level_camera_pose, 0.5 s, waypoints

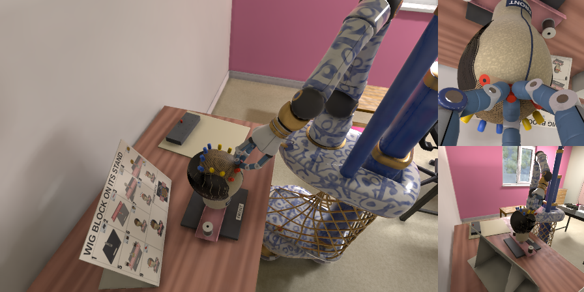R 79 541 469, -56 83 -3, -25 -20 -95, 4, tips 0 -10 145, 8 5 146, -9 6 145. Base. Camera 823, 2 71 70, 100 -2 0
R520635367444583497475480405004t500500500i500500500m500500500 B500500500

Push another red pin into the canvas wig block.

R522636368440580497475478406019t500520488i473484478m526485480
